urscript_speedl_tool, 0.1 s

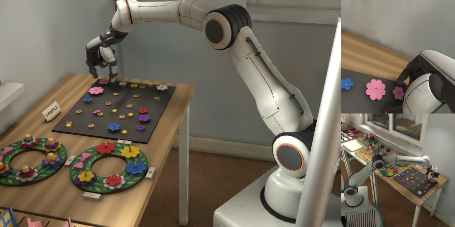R -263 622 1314, 1 100 -1, -82 1 58, 39, tips 22 25 176, 21 108 178, 8 62 105, -14 57 94, -31 55 85. Base. Camera 683, -1 52 86, 100 2 0

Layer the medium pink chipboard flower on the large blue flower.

speedl(in_tool([-0.064, 0.065, 0.028, 0.00, 0.00, 0.00]), a=5)
rq_move(182)
set_thumb([0.000, 0.000, 0.000])
set_index([0.000, 0.000, 0.000])
set_middle([0.000, 0.000, 0.000])
set_ring([0.000, 0.000, 0.000])
set_little([0.000, 0.000, 0.000])
set_base([0.000, 0.000, 0.00])
